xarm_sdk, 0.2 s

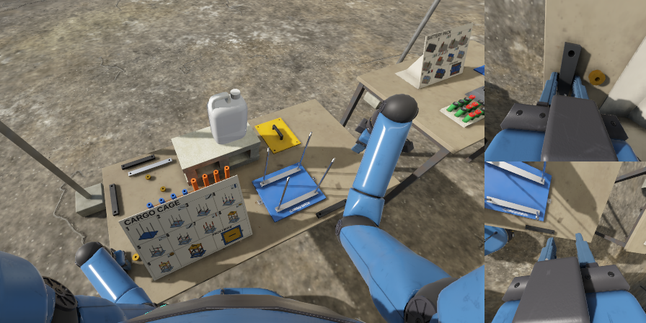R 586 -401 382, 32 -10 -94, 75 -58 32, 40. L 262 467 13, 0 0 -100, 41 -91 0, 31. Base. Head 0 54. Camera 103 0 950, 58 0 -81, 0 -100 0
right.set_servo_cartesian([586.3, -400.7, 381.8, 161.2, -6.3, 54.1])
right.set_gripper_position(366)
left.set_servo_cartesian([261.8, 467.3, 12.7, 180.0, 0.1, 24.1])
left.set_gripper_position(284)
base.move(0.0, 0.0, 0.0)
head.move(0.1, 54.3)

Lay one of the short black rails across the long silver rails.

right.set_servo_cartesian([586.4, -400.8, 381.7, 161.2, -6.3, 54.1])
left.set_servo_cartesian([261.8, 467.2, 13.2, 180.0, 0.0, 24.1])
left.set_gripper_position(0)
base.move(0.1, 0.0, 0.0)
